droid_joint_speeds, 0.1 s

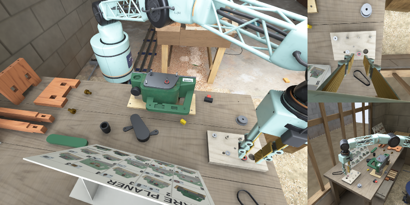R joints 44 70 23 -4 84 56, 810 -791 83, -2 -7 -100, 98 -18 0, 40. Torso joints 18. Camera 535 -1018 582, -13 62 -77, 99 16 -4

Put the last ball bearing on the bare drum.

[-0.01, -0.07, 0.25, 0.00, -0.18, 0.02, 0.78, 0.000]
